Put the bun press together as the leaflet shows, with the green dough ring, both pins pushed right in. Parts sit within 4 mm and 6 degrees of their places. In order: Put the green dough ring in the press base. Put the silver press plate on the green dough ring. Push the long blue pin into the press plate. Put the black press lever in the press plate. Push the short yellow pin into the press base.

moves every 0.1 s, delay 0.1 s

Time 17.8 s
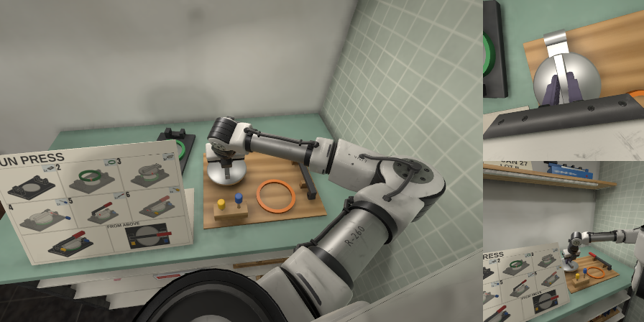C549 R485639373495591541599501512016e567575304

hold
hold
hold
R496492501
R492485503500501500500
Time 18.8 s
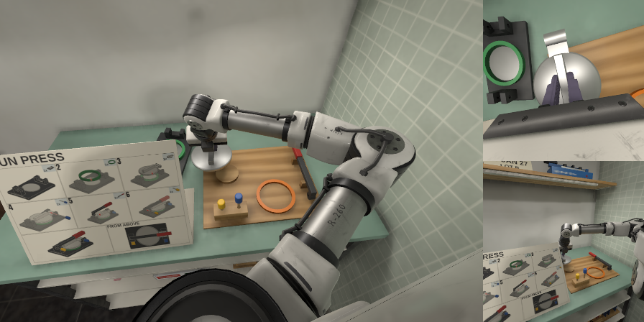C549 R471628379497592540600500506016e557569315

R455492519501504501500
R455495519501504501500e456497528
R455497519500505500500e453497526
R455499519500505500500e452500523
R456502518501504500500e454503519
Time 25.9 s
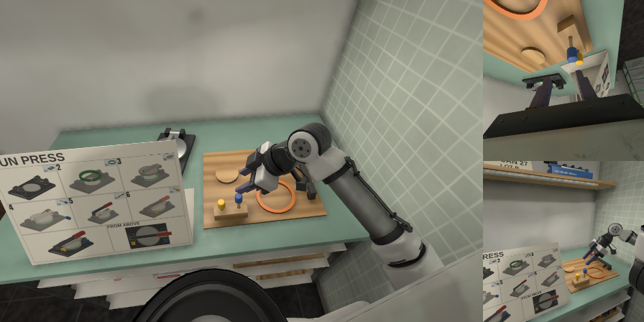C549 R498619335442580517479506402046e580607256

R500507494
hold
hold
R499505501
R497511501
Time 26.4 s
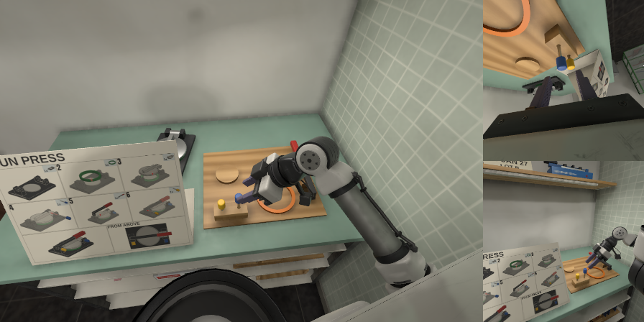C549 R499622331440578515474499403046e579610251

R494517502500501499500
R493520502
R494518502
R496513501
R498506500
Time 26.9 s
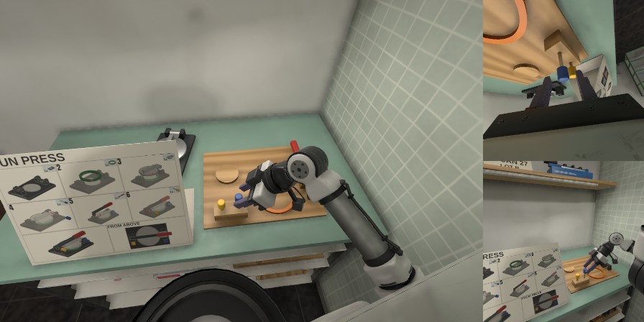C549 R496630332440579516473499404046e577614251

hold
R500500500
R500500500500500500460
R500500500500500500460
R500500500500500500460
hold
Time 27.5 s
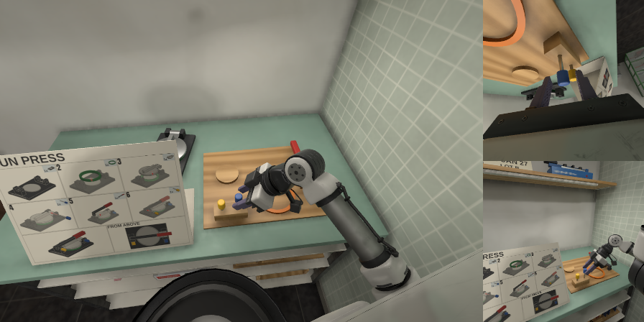C549 R496631332440579516473499404040e577615251

R500500500500500500467
hold
R500499500
R500493500
R500486500e504490505
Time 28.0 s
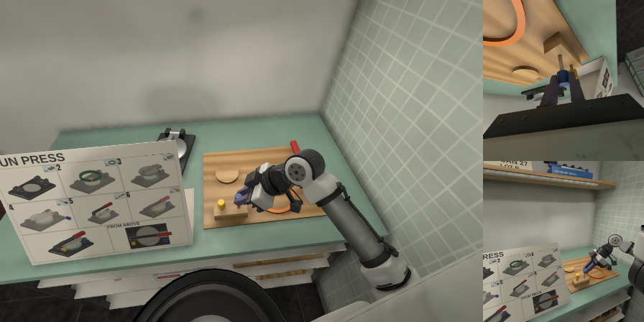C549 R496631332440579516473499404020e577615251

R500480500e506486507
R499476500e505487509
R499478500e504489507
R500485500e503492504
R500492501
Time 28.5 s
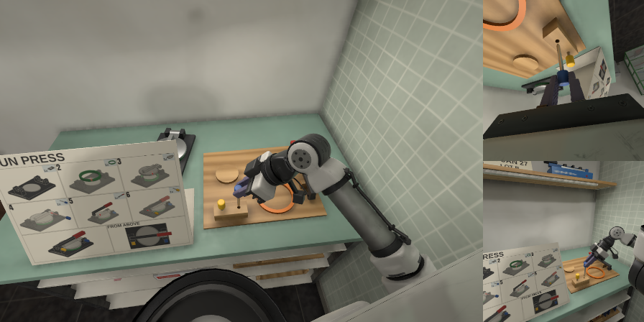C549 R496620332441579516473499404020e579609254

hold
hold
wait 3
R500501500
hold
hold
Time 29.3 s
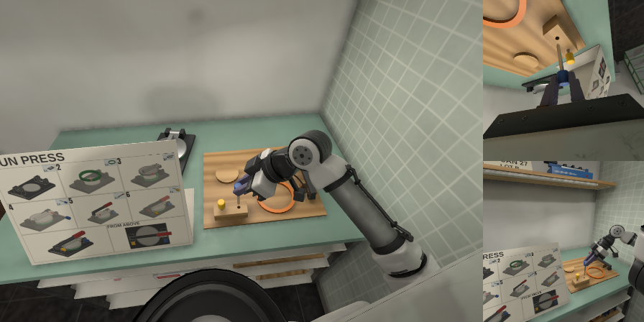C549 R496619332441579516473499404020e579608255

hold
R499496504498503501500
R497492510494508503500
R493493518489515505500
R490497525484520507500
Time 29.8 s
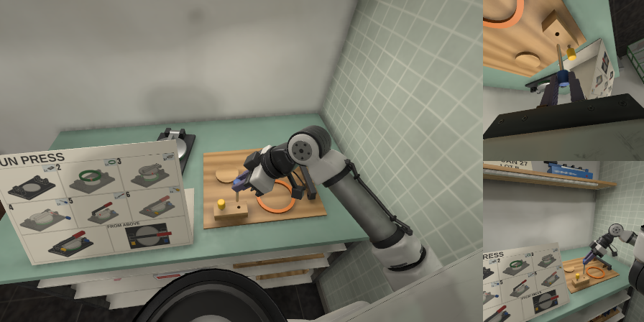C549 R495617335440578516466492406020e580606257

R488501531481524508500e499487529
R487503533480526509500
R487505533479526509500
R487506533479526509500
R488507533479526509500e494492526
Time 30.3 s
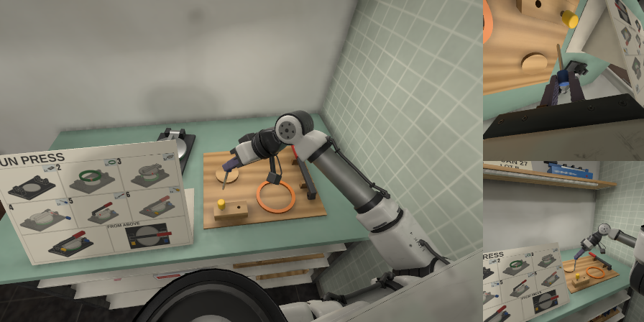C549 R488619352435575515434455440020e579602272

R488508533478526509500
R488509533477525509500
R487510534477525509500
R487510534477525509500
R487510533477525509500e488495526
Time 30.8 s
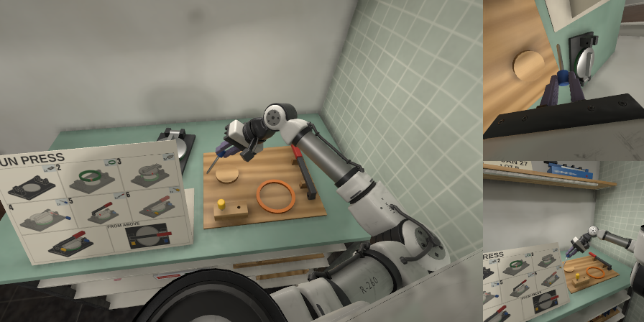C549 R481623370431571515428430500020e574599287

R487511533477524508500
R488512533477524508500
R488512534476524509500
R488513534476524509500
R487514533476523509500e482499524
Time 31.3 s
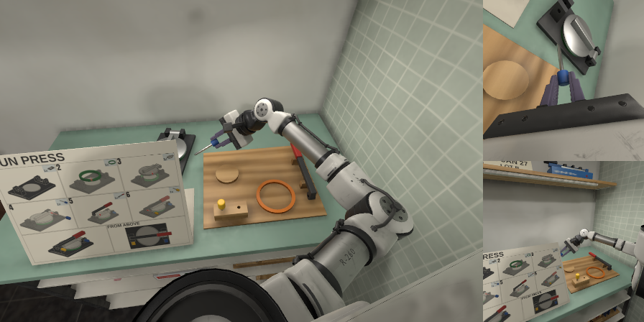C549 R474630388427567515452435559020e566599301

R487515533475523509500
R488515534475523509500
R488517533475522509500
R489519531477520508500
R490520528480517507500e476503520
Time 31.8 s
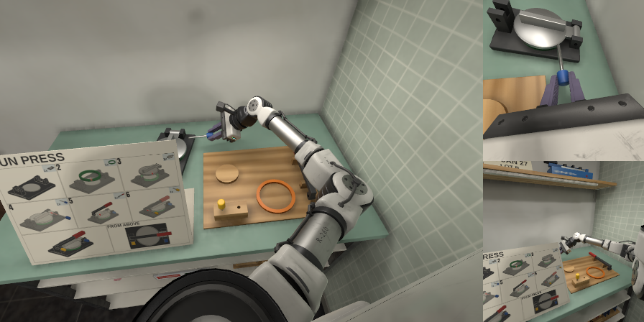C549 R467638406423563515493469595020e554600314

R493518520486512505500
R497514512492507503500
R499507505497503501500
R500502501
hold
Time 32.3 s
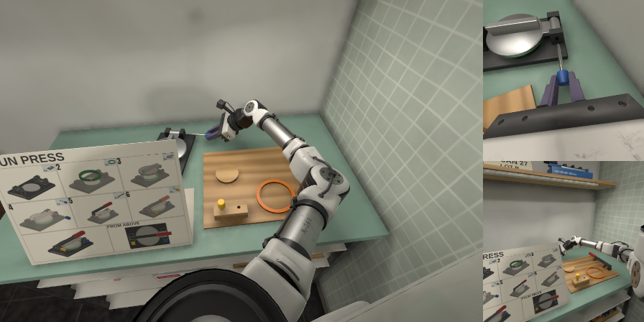C549 R464645413422561515509487599020e545602321

hold
hold
R498500500
R495500500
R494500500
R494499501
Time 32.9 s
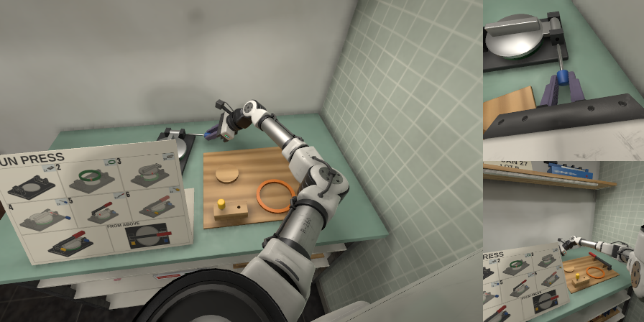C549 R463645413422561515509487599020e545602321

R494499501499500501500
R494499501
R494500500
R494500500
R494500500
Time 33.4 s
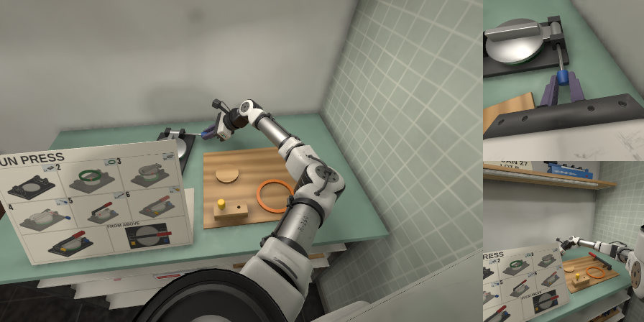C549 R460645414422560515509488599020e544602322

R494500501
R494500501
R494500501
R494500500
R494499500
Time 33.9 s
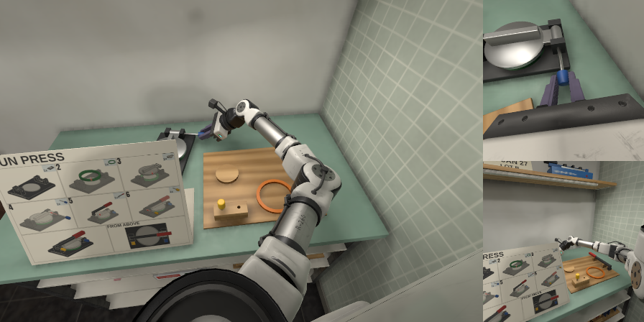C549 R457645414422560515509488599020e542602323

R494499500
R495500501
R495500501
R494500500
R494500500
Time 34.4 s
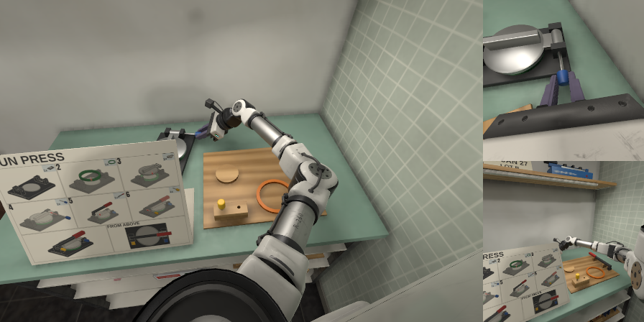C549 R454645414422560515509488599020e540602324

R494499500
R494499501
R494499500
R494500500
R494500500
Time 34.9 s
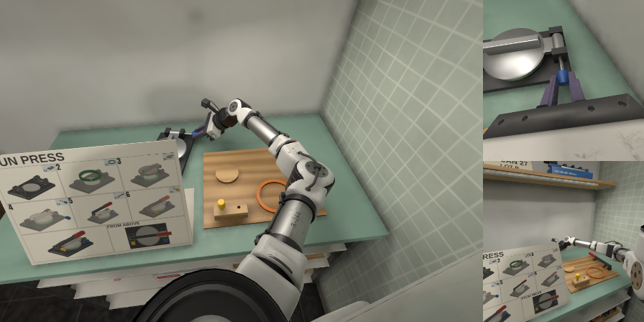C549 R451645414422561515510488599020e539602325

R494499501
R494499500
R494499500e497496503
R494499500
R494499500
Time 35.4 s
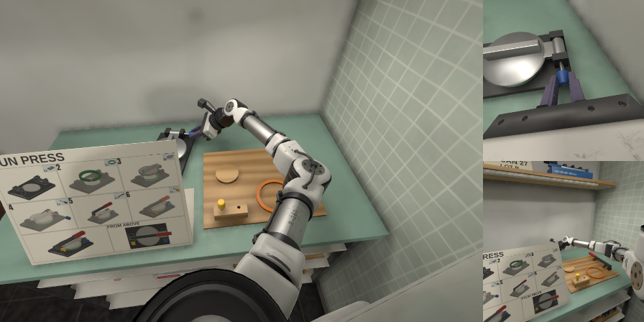C549 R447645415422561515509488599020e537602326

R494500500
R495500500
R495499500
R494499500
R494499500
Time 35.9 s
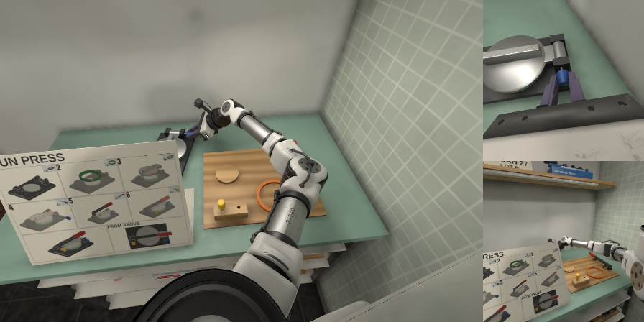C549 R444646415422561515510488599020e536601327

R494499500
R494499500
R494499500
R495499500
hold
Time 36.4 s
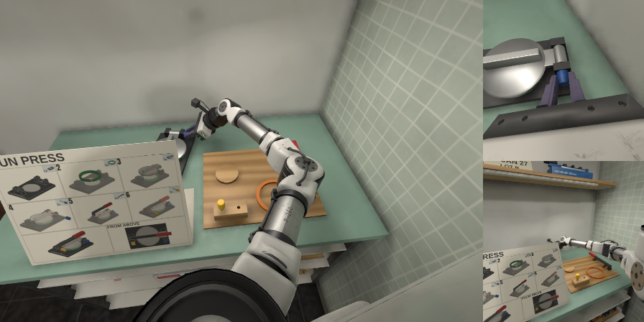C549 R442646415422561515509488599020e534601328

hold
R498500500500500500510
R499500500500500500513
R499500500
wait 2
R501499500
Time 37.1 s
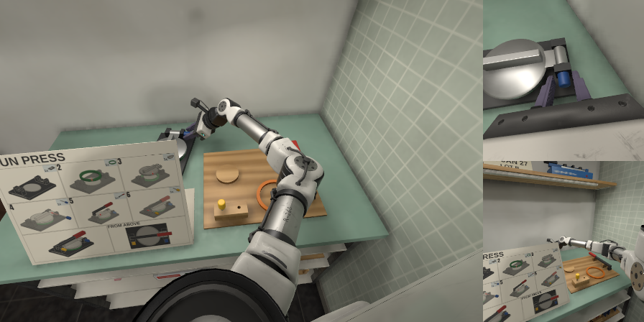C549 R442646415422561515509488599033e534601329

R501491499
R502483498502499500513
R509479496509494497500
R516480493517488493500e518485494
R522485490523483490500
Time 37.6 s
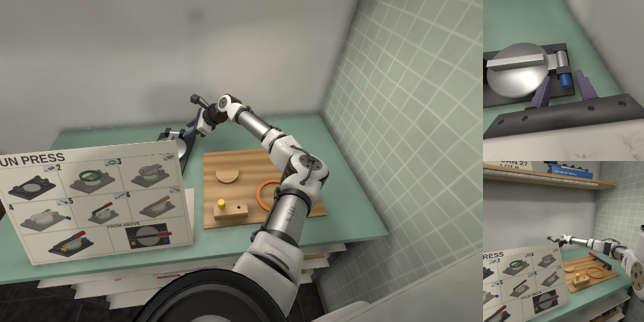C549 R444640414423561515505482598046e537599328

R525490489525480488500
R526492489526479487500
R526494489526478487500
R527495489525477487500
R527495489525477487500e519494486
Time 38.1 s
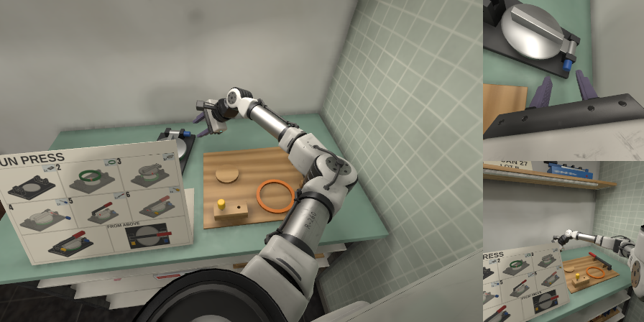C549 R457634409430569519465443575046e548594321

R527495489524477487500
R527496488523476486500
R526497488523476485500
R526497489523475485500
R526497489522475485500e515494485
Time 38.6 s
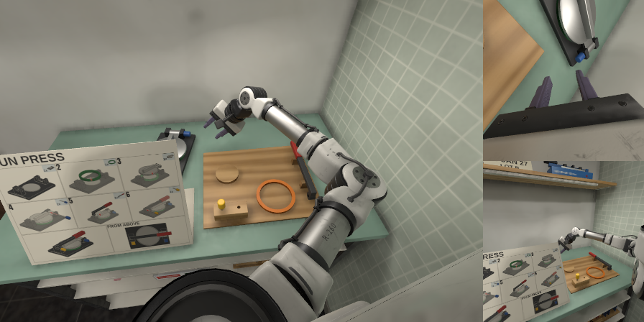C549 R471631402438575524428434521046e558592313

R527497489521475485500e515494484
R527497489520474485500e514495484
R527497489520474485500e514496483
R526498489519473484500e512495485
R526498489518473484500e512495484
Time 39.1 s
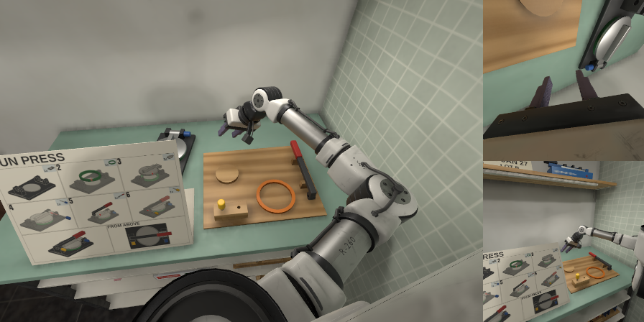C549 R486630397447580528418460460046e566590304

R526498489518473484500
R527498489518473483500
R527498489517473483500
R527499489516472483500e510495483
R527499489515472482500e511492481
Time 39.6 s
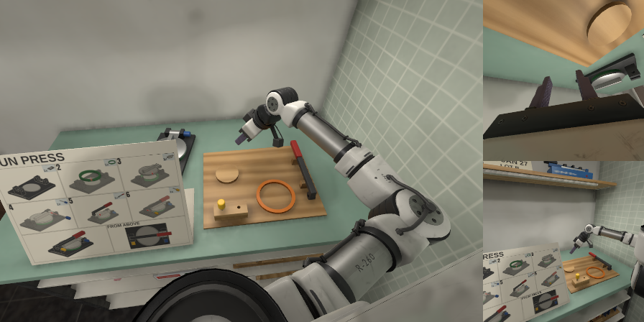C549 R500628391457584532444503417046e572588295

R527499489515472482500e510494481
R526499489514472482500e509494482
R526499489513471482500e508493483
R527499489512471481500
R527499489512471481500
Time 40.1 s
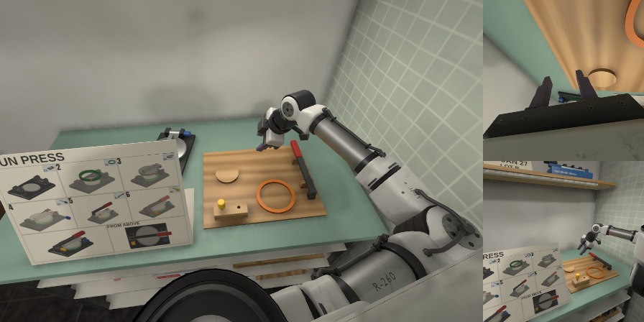C549 R514628385467587536500538407046e577585285

R527500489512471481500
R527500489511471481500e507495479
R527501490510471480500e506490481
R526501489509471480500
R527501489508471480500
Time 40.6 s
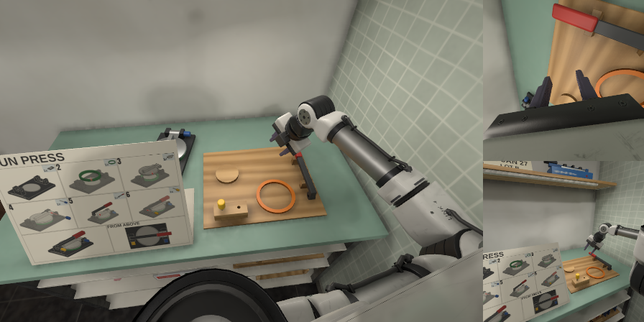C549 R529628379477589540560545434046e581582274

R527501489507471479500
R527502490507471479500
R527504490506471479500e504493479
R525505490505473480500e504492482
R522506491504476482500e503495484
